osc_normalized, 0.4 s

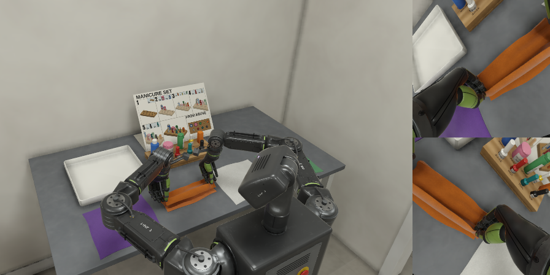R 544 -133 45, -44 -5 -90, 89 10 -44, 0, tips 15 42 125, 24 52 126, 3 50 125, -13 47 122, -28 49 110. L 530 90 46, -41 0 -91, -91 0 41, 0, tips 15 -44 122, 21 -56 125, 4 -52 123, -12 -50 122, -28 -53 109. Base. Camera -419 518 967, 72 -46 -51, -52 -86 5

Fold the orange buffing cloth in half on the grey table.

[0.026, 0.003, 0.017, -0.005, -0.016, -0.001, 1.00, 0.000, 0.000, 0.000, 0.000, 0.000, 0.000, 0.000, 0.000, 0.000, 0.000, 0.000, 0.000, 0.000, 0.000, 0.000, 0.020, -0.001, 0.011, 0.000, 0.000, 0.000, 1.00, 0.000, 0.000, 0.000, 0.000, 0.000, 0.000, 0.000, 0.000, 0.000, 0.000, 0.000, 0.000, 0.000, 0.000, 0.000, 0.000, 0.000, 0.000]
